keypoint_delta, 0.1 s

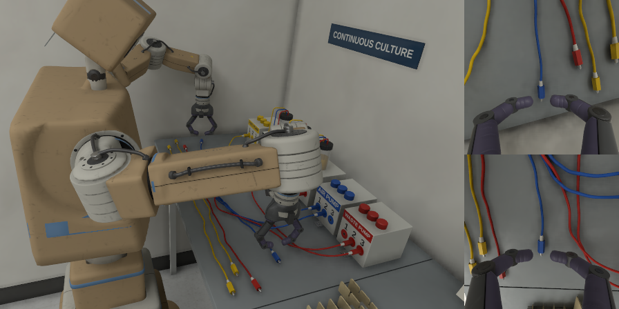R 159 595 658, 0 100 0, 94 0 35, 25, tips 0 -21 130, 0 20 131. L -91 596 1328, 0 100 0, -100 0 -6, 24, tips 0 21 130, 0 -20 130. Base. Camera 635, 3 46 89, 100 -7 0

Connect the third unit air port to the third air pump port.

R501521501495500497503501500t500500500i500501500 L501521501495500499504500499t500501500i500499501 B500500500
